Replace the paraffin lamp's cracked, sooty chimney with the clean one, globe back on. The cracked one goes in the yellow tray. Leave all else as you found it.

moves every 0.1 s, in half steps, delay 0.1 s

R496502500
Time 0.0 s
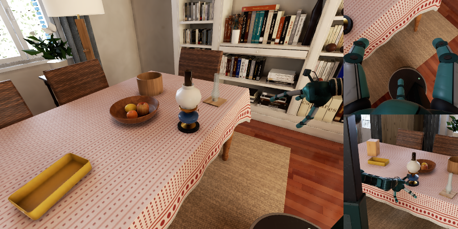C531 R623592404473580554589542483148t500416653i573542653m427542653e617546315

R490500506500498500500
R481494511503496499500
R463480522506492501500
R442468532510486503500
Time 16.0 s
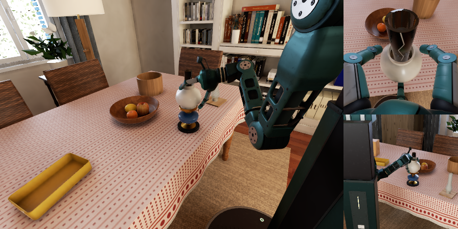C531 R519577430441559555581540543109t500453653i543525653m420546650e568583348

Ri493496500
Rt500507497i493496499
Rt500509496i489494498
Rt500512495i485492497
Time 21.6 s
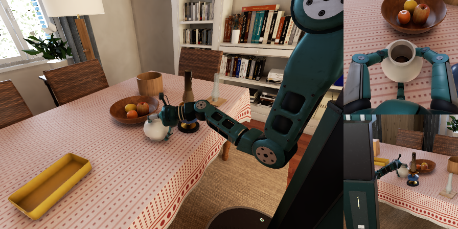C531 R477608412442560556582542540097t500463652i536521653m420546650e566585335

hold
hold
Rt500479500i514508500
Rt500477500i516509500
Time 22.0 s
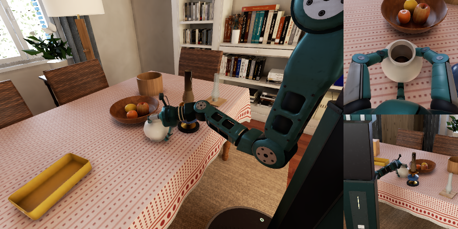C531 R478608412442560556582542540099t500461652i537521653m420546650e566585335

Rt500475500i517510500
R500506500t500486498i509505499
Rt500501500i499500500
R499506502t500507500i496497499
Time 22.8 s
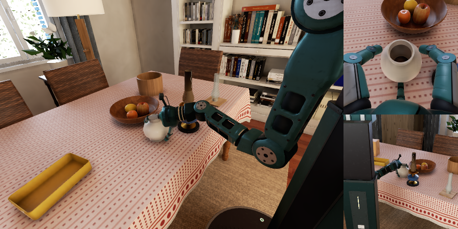C531 R478608412442559556581542540117t500446652i547527653m420546650e566585335

hold
hold
R508502493t500499500
R520500481
R540496464
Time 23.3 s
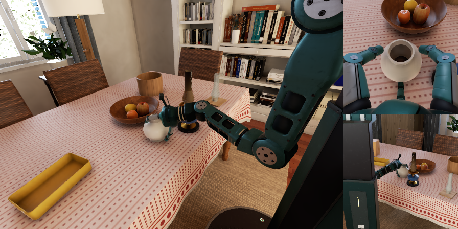C531 R479608411442559556581542540116t500447652i547527653m420546650e568585333

R554490453t500499500
R565482449
R569472458
R572452480502500501500
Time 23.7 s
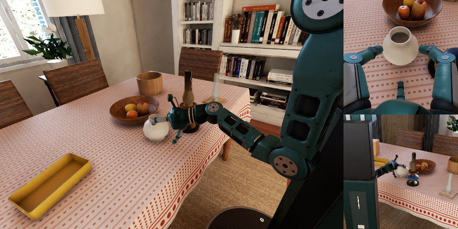C531 R491604401442559556581542540116t500446652i547527653m420546650e577583320

R572436502502498501500
R571426519502498501500
R567424531502500501500
R561424539502500501500
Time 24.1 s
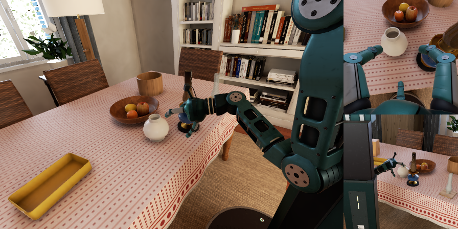C531 R506589400440558556580542542116t500446652i547527653m420546650e573583317

R557424543
R553426546503500499500
R550428549
R545430553502500501500
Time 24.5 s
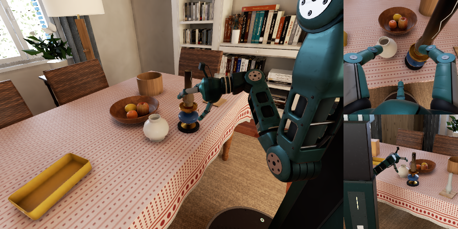C531 R519572407440556557580542543116t500446652i547527653m420546650e569585331

R543432554
R536440549500498500500
R529450541503498499500
R520466528
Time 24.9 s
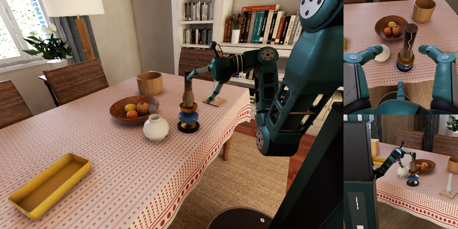C531 R528558417439555557579542544116t500446652i547527653m420546650e571583350

R513480515
R506488505
R505492498
hold
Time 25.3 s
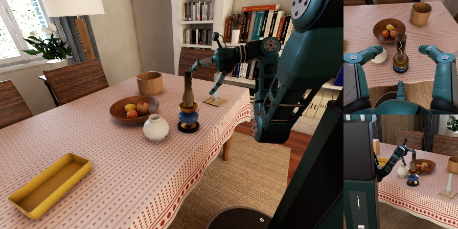C531 R530554421439555557579542544116t500446652i547527653m420546650e572582354

hold
hold
hold
hold
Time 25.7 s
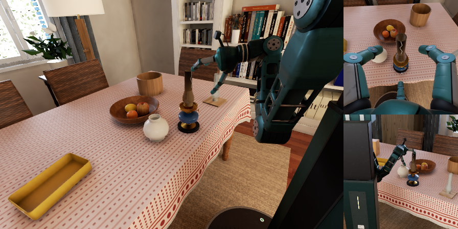C531 R531553419439554558579542545116t500446652i547527653m420546650e572582354

hold
R496506507
R496506507
R497504505
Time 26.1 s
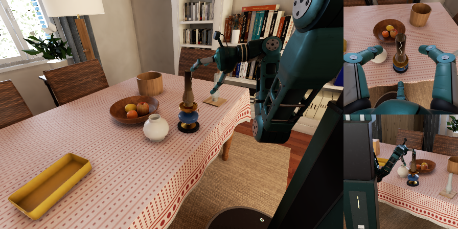C531 R530554420439555557579542544116t500446652i547527653m420546650e572582354

hold
hold
hold
hold
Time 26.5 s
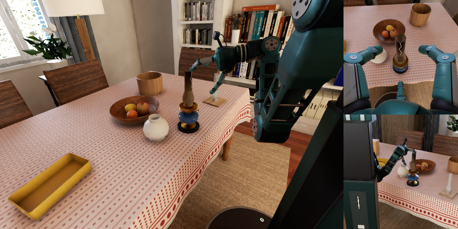C531 R530554420439555557579542545116t500446652i547527653m420546650e572582354

R491512509
R484524514
R473538523
R465548530
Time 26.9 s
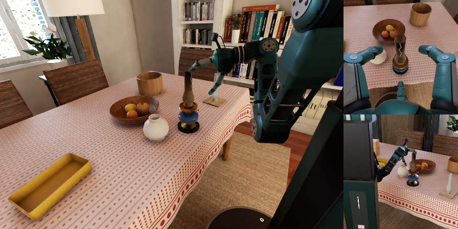C531 R528557423439555557579542544116t500446652i547527653m420546650e571582352

R461548534
R463542535
R471528528
R482514518
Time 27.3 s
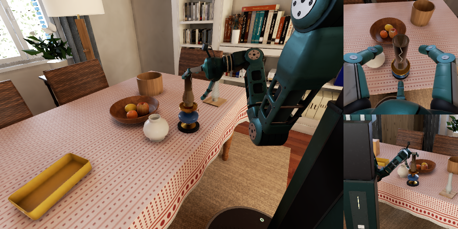C531 R520565430439555557579542544116t500446652i547527653m420546650e569582352

R491506509
R496502505
R496502503
hold
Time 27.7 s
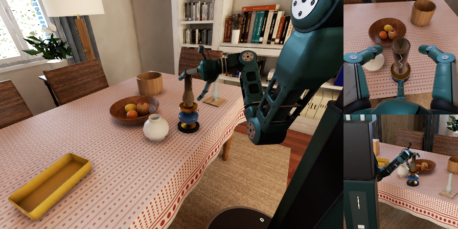C531 R518566431439555557579542544116t500446652i547527653m420546650e568582353

hold
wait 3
R501502498
R504500495
hold
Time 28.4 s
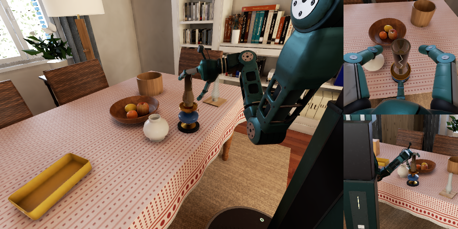C531 R518566431439555557579542544116t500446652i547527653m420546650e568582352

hold
hold
Ri494496499
Rt500519501i488493501
Rt500517501
